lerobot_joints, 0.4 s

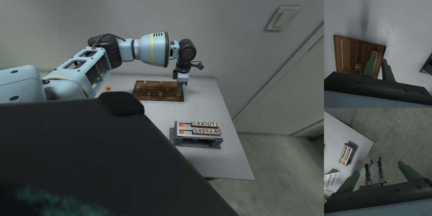R joints 147 35 -74 102 -58 115 -102, 402 -158 394, 0 0 -100, 0 -100 0, 110. L joints 114 55 -88 93 87 -88 -6, 543 342 73, -1 0 -100, -69 -72 1, 22. Torso joints 382. Base. Head 50 51. Camera 173 58 478, 41 48 -78, 76 -65 0
{"right_j1.pos": 147.4, "right_j2.pos": 34.8, "right_j3.pos": -73.6, "right_j4.pos": 101.7, "right_j5.pos": -57.6, "right_j6.pos": 114.7, "right_j7.pos": -102.4, "right_grip.pos": 100, "left_j1.pos": 113.5, "left_j2.pos": 54.9, "left_j3.pos": -87.8, "left_j4.pos": 92.7, "left_j5.pos": 87.3, "left_j6.pos": -88.3, "left_j7.pos": -6.2, "left_grip.pos": 20, "t1.pos": 381.7, "forward.pos": 0.0, "left.pos": 0.0, "turn_left.pos": 0.0, "pan.pos": 49.6, "tilt.pos": 51.2}

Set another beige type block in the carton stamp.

{"right_j1.pos": 147.4, "right_j2.pos": 34.8, "right_j3.pos": -73.6, "right_j4.pos": 101.7, "right_j5.pos": -57.6, "right_j6.pos": 114.8, "right_j7.pos": -102.4, "right_grip.pos": 100, "left_j1.pos": 111.8, "left_j2.pos": 54.4, "left_j3.pos": -88.2, "left_j4.pos": 89.9, "left_j5.pos": 86.0, "left_j6.pos": -86.2, "left_j7.pos": -8.4, "left_grip.pos": 20, "t1.pos": 381.7, "forward.pos": -0.1, "left.pos": 0.0, "turn_left.pos": 0.0, "pan.pos": 49.5, "tilt.pos": 51.1}
